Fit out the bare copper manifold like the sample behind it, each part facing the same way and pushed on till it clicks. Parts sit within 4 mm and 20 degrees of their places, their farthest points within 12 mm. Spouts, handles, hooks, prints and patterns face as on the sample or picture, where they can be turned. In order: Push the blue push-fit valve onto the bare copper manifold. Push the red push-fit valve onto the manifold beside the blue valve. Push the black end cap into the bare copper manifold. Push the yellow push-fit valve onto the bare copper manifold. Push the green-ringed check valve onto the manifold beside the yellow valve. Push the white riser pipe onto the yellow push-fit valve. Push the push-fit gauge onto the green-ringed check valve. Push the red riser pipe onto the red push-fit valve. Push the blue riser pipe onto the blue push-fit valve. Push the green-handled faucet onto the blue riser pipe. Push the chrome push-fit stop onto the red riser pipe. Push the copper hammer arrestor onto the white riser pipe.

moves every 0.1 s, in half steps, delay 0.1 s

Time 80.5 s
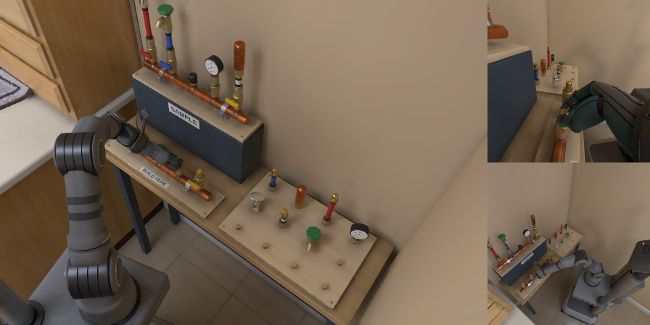C552 R461747442551578536562495422008t513527604i519548605m502548605e425668382

Rt500499500i499501500m500501500
Rt500499500i498502500m500502500
Rt500499500i499502500m500503500
Rt500498500i500502500m500503500
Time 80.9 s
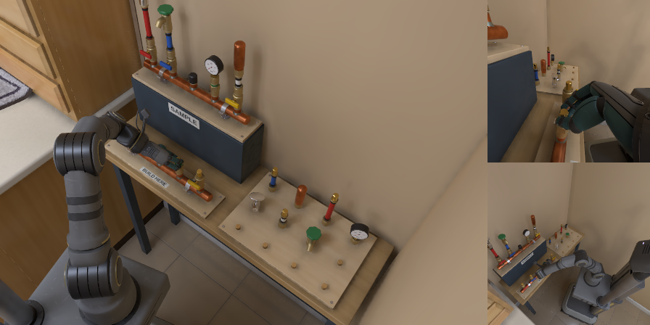C552 R461747442551578536562495422013t513525604i518551605m502550605e425668382

Rt500496500i500506500m500507500
Rt500497500i500505500m501506500
Rt500499500
hold
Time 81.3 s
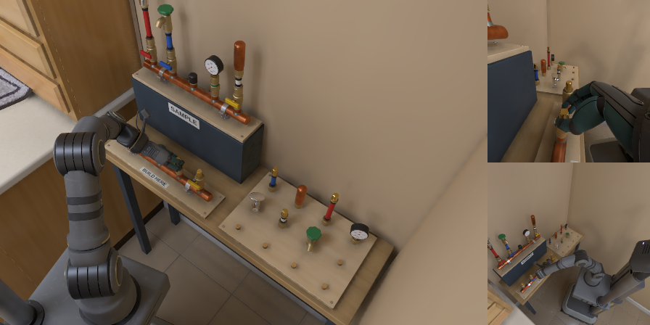C552 R461747442551578536562495422021t513522604i518555605m503556605e425668382

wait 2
R489480486t500497500i500504500m500503500
R484458473
R517444462
R567448458500502502500
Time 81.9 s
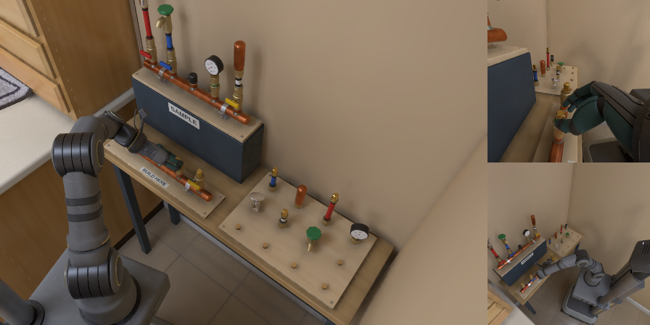C552 R459744440551578536562495422026t513520604i518559606m503559605e425666379

R609466455
R627482454502504502500
R631496453502504500500
R630504449502504500500
